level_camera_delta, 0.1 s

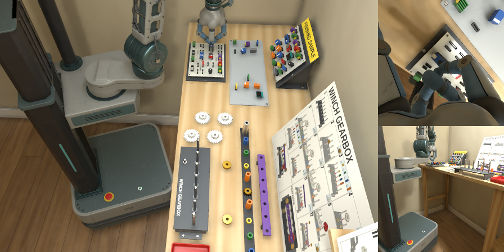R 84 865 1068, 0 100 0, -6 0 -100, 84, tips 0 -126 136, 7 0 151, 0 -23 110, -7 0 151. Base. Camera 1725, -1 81 59, 100 1 0

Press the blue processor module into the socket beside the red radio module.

R500505500500500500499t500500500i487500491m500500500r513500491 B500500500
